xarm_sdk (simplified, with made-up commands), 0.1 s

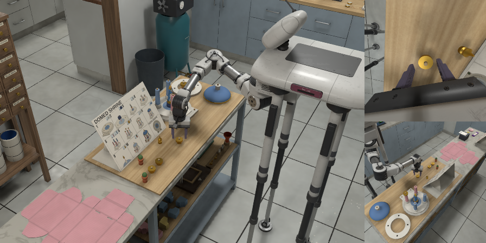R 583 229 59, 0 0 -100, 86 51 0, 56. Base. Camera -306 1683 1477, 41 -68 -61, -86 -52 0
arm.set_servo_cartesian([583.5, 229.0, 58.6, -180.0, 0.0, 120.4])
arm.set_gripper_position(434)
base.move(0.0, 0.0, 0.0)

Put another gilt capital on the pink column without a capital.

arm.set_servo_cartesian([583.5, 229.0, 38.6, -180.0, 0.0, 120.4])
arm.set_gripper_position(125)
base.move(0.0, 0.1, 0.0)
